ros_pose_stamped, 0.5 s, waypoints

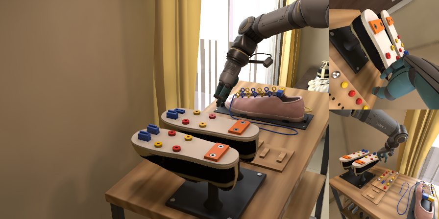R 556 -66 169, 30 1 -95, 1 100 1, 13, tips 13 22 105, 13 57 105, 5 37 61. Base. Camera 142 851 612, 50 -76 -42, -85 -53 -6
pose: {position: {x: 0.5558, y: -0.0656, z: 0.1686}, orientation: {x: 0.006, y: 0.988, z: 0.006, w: 0.151}}
gripper: {position: 0.0125}
thumb: {thumb_x: 0.0129, thumb_y: 0.0215, thumb_z: 0.1047}
index: {index_x: 0.0130, index_y: 0.0567, index_z: 0.1054}
middle: {middle_x: 0.0053, middle_y: 0.0365, middle_z: 0.0608}
base: {forward: 0.0000, left: 0.0000, turn_left: 0.000}

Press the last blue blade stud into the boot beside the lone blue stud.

pose: {position: {x: 0.5172, y: -0.1004, z: 0.0482}, orientation: {x: 0.005, y: 0.988, z: 0.001, w: 0.156}}
thumb: {thumb_x: 0.0129, thumb_y: 0.0213, thumb_z: 0.1043}
index: {index_x: 0.0130, index_y: 0.0564, index_z: 0.1054}
middle: {middle_x: 0.0053, middle_y: 0.0366, middle_z: 0.0624}
base: {forward: -0.0001, left: 0.0001, turn_left: 0.000}
